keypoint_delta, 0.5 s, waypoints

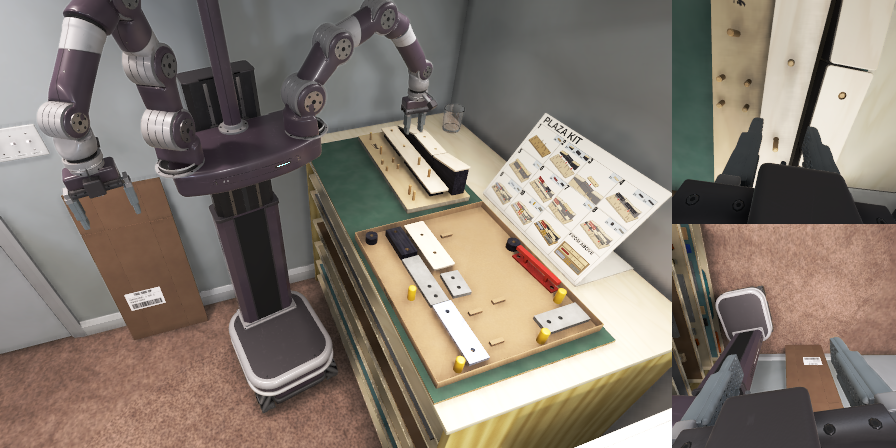R -504 567 684, 0 100 0, -88 0 -48, 94. L 272 748 1369, 0 100 0, 96 0 28, 44. Base. Camera 919, -1 66 75, 100 2 0

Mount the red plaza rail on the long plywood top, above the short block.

R500500500500501499500500499 L500500500 B561489499
